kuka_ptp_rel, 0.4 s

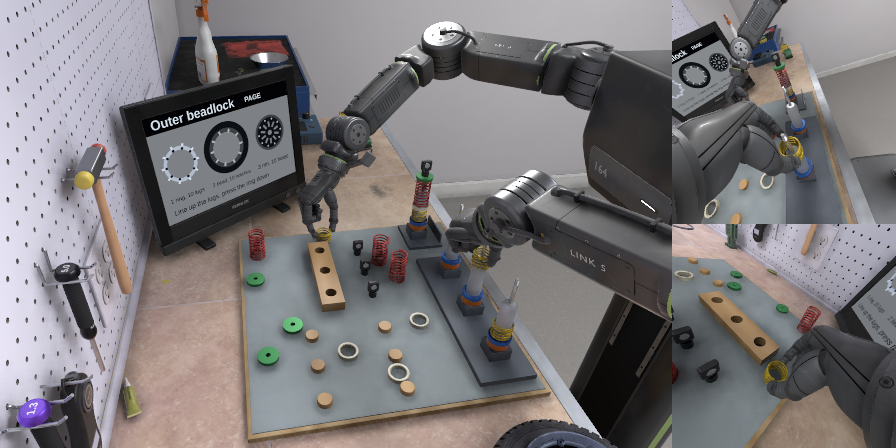R joints 93 51 -117 87 110 -25 8, 585 -206 37, -12 32 -94, 93 36 0, 16, tips 13 18 105, 12 58 106, 5 36 62, -8 34 55, -17 33 50. L joints 98 48 -104 122 111 -43 0, 376 37 143, -32 -12 -94, -35 94 0, 15, tips 13 -19 105, 12 -57 106, 5 -37 54, -8 -36 48, -18 -35 44. Torso joints 767. Base. Camera 717 581 601, -16 -81 -57, -98 18 3

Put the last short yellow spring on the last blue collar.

R: GRIP(0.4)
R: SET_thumb({thumb_x 0.0, thumb_y 5.3, thumb_z -1.7})
R: SET_index({index_x 1.0, index_y -4.3, index_z -2.2})
R: SET_middle({middle_x 0.0, middle_y -0.2, middle_z -2.7})
R: SET_ring({ring_x 0.0, ring_y 0.0, ring_z -2.3})
R: SET_little({little_x -0.2, little_y 0.0, little_z -2.1})
L: PTP_REL {A1 -4.15, A2 -0.64, A3 -1.83, A4 -1.16, A5 -3.92, A6 2.80, A7 -1.01}
L: GRIP(0.2)
